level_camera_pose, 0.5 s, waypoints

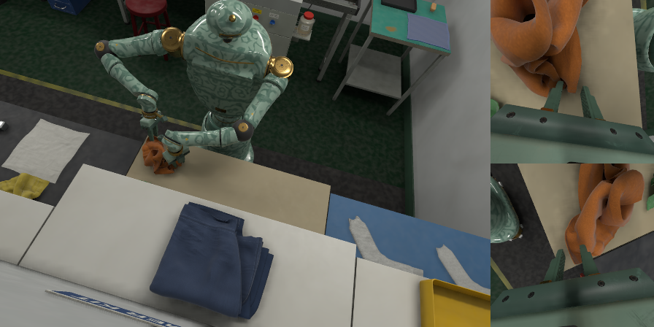R -334 1165 726, 0 94 -35, -30 -34 -89, 29. L -200 1178 594, -1 100 1, 77 0 63, 34. Base. Camera 1198, 9 89 46, 99 -10 0
R417791431500594465470466411029 L450794398499600501577500563034 B500500500

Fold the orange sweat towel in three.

R417792431500593464470466411030 L450796398499600500577500564034
